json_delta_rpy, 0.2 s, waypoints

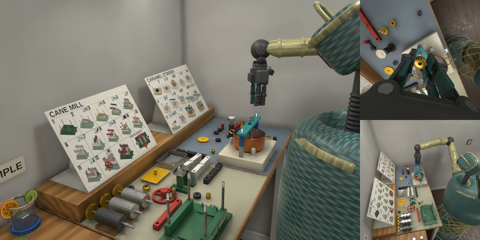R 638 -312 232, -1 1 -100, -94 34 1, 24. Base. Camera -284 712 632, 79 -51 -34, -55 -83 -3

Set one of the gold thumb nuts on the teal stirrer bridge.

{"arm": {"position": {"x": 1.1, "y": -0.1, "z": -10.4}, "grip": 0.17}, "base": {"forward": 0.1, "left": 0.0, "turn_left": 0.0}}
